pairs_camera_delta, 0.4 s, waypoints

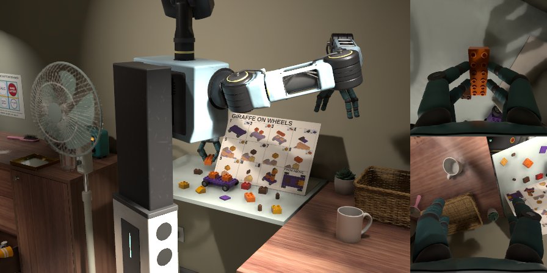R 437 -86 1600, 0 97 26, -64 -20 75, 112, tips 19 -66 131, 19 66 131, -19 66 131, -19 -66 131. L 22 97 2213, 0 96 28, 97 7 -23, 25, tips 19 20 130, 19 -20 131, -19 -20 131, -19 21 131. Base. Camera 721, 0 -97 -26

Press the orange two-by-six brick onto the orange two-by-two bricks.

R: position x=-1 y=+0 z=+0 rotation rx=+0.0 ry=+0.1 rz=-0.1 | L: position x=-106 y=-21 z=-98 rotation rx=-0.8 ry=-26.0 rz=-7.1 grip=-14 thumb thumb_x=+0 thumb_y=-26 thumb_z=-12 index index_x=+0 index_y=+40 index_z=-24 middle middle_x=+0 middle_y=+39 middle_z=-24 ring ring_x=+0 ring_y=-39 ring_z=-23 | base forward=+0 left=+0 turn_left=+0.0
